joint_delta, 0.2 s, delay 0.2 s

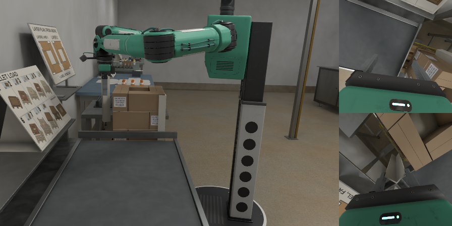R joints 87 2 -83 58 84 -94 -21, 698 57 1090, 0 1 -100, -97 23 0, 56. L joints 78 58 -81 101 83 -90 -116, 588 341 1037, 1 0 -100, 36 -93 0, 99. Torso joints 734. Base. Camera 134 1509 1267, 13 -96 -26, -99 -14 4

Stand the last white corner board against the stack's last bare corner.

R471412483480477529736494 L500499500500499500502500 B500500500
